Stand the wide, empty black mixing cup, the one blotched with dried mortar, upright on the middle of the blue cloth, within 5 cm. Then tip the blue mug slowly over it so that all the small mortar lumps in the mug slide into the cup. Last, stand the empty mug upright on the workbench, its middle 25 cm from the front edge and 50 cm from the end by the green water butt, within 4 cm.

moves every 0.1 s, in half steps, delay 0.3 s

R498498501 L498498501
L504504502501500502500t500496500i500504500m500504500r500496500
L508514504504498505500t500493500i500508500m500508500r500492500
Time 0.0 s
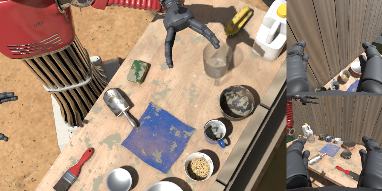C569 R353816354599507489490499401126t518426647i518574647m482574647r482426647e253871399 L511773386534507406406513467126t518574647i518426647m482426647r482574647e494843475

R501498502 L519532508508496509500t500490500i500510500m500510500r500490500
L530552509510494512500t500490500i500510500m500510500r500490500
L543570512514492517500t500491500i500510500m500510500r500490500
L550584514519490521500t500493500i500511500m500511500r500489500
L552588514520490522500t500495500i500511500m500511500r500489500
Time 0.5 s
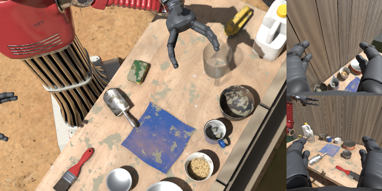C569 R353816354599507489490499401126t518426647i518574647m482574647r482426647e253871399 L514779387535513407407510466114t518565647i518435647m482435647r482565647e493845475

L554590516520490522500t500495500i500511500m500511500r500489500
L554590516520490522500t500494500i500511500m500511500r500489500
L555590517520490522500t500493500i500511500m500511500r500489500
L557590516520488522500t500492500i500512500m500512500r500488500
L554588516520488522500t500491500i500512500m500512500r500488500e494508505
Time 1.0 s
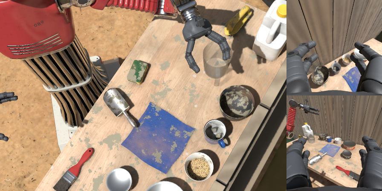C569 R353816354599507490490499401126t518426647i518574647m482574647r482426647e253871399 L528803391538535414409498459087t518554647i518451647m482451647r482549647e489852478

L552588514520490522500t500491500i500512500m500512500r500488500
L554590513519490523500t500491500i500505500m500505500r500495500
L552588514520490522500t500491500i500505500m500505500r500495500
L552588514520490522500t500490500
L551592513519490521500t500499500m500502500r500498500e508490494
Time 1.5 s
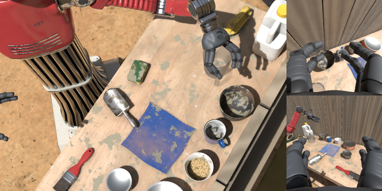C569 R353816354599507489490499401126t518426647i518574647m482574647r482426647e253871399 L543829395536558427415488449057t518541647i518468647m482468647r482532647e487855481

L552594510519488521500t500491498i500515496m500515496r500485496e508490488
L549594507519488521500t500497500i500501500m500501500r500499500e513484484
L545594505519490521500t500497499i500502499m500502499r500498499e514480479
L538586503515492519500t500499500i500494501m500494501r500506501
L532578498511494514500
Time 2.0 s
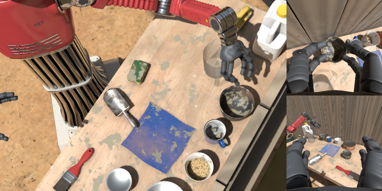C569 R353816354599507489489499401126t518426647i518574647m482574647r482426647e253871399 L558856398528577443424481438037t518530646i518477645m482477645r482523645e489852481

L522562498509496508500t500499501i500497501m500497501r500503501
L514540499
L507518499500498500500
L500504500500498500500
hold
